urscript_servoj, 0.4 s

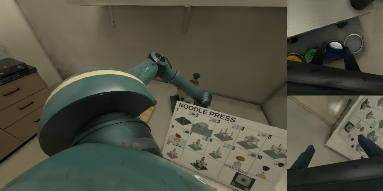R joints 132 27 -115 104 -55 79 -115, 407 -90 360, 0 0 -100, 0 100 0, 110. L joints 82 47 -115 84 -116 54 84, 545 337 37, 29 18 -94, 53 -85 0, 42. Torso joints 474. Base. Head 66 42. Camera 63 77 589, 30 69 -66, 92 -40 0
servoj([2.2992, 0.4705, -2.0093, 1.8149, -0.9586, 1.3836, -2.0007]) # right
rq_move(0) # right
servoj([1.4288, 0.8202, -2.0060, 1.4612, -2.0328, 0.9456, 1.4693]) # left
rq_move(158) # left
set_torso([0.474])
set_base([0.000, 0.000, 0.0000])
set_head([1.1594, 0.7263])

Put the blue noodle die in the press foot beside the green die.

servoj([1.4271, 0.8222, -2.0068, 1.4634, -2.0357, 0.9439, 1.4715]) # left
rq_move(122) # left
